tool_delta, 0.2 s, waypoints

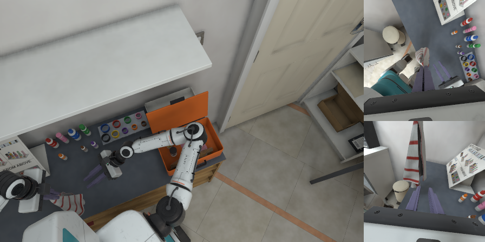R -432 1110 185, -75 47 -46, -52 0 85, 27. L -472 914 104, 0 100 0, -12 0 99, 2. Base. Camera 1281, 0 91 40, 100 1 0

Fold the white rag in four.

R506497512500500500497 L500500500500500500501 B500500500
